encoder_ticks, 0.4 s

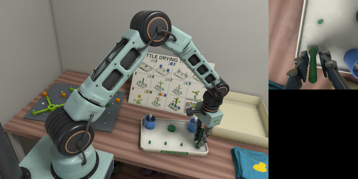R joints 36 42 -21 96 18 46 -13, 362 -407 62, 0 -1 -100, 77 63 -1, 25. Torso joints 340. Base. Camera -325 -262 747, 80 19 -57, 27 -96 5
2453,2520,1815,3141,2256,2567,1895,25,340,0,0,2048

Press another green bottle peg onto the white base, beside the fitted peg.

2449,2504,1809,3139,2249,2584,1900,25,340,0,0,2048
